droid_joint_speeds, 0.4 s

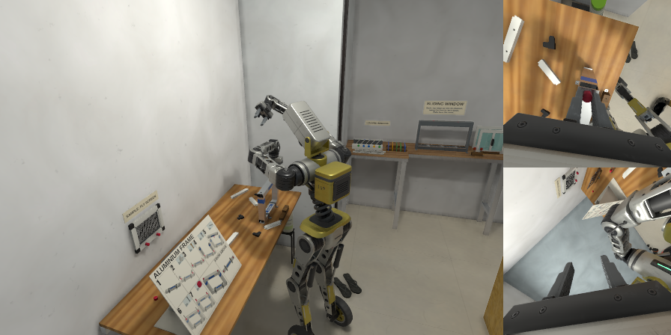R joints 117 8 -79 42 -13 93 60, 423 64 633, -47 81 -34, -28 -51 -82, 50. L joints 97 -6 -99 61 -79 85 6, 478 -85 226, 1 0 -100, -86 -51 -1, 17. Torso joints 470. Base. Camera -927 1145 1061, 74 -55 -39, -62 -79 -6

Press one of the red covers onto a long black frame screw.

[0.00, 0.00, 0.00, 0.01, 0.00, 0.00, 0.00, 0.54, 0.00, 0.01, 0.00, 0.02, -0.01, -0.01, 0.01, 0.71, 0.001, 0.000, 0.000, 0.000]
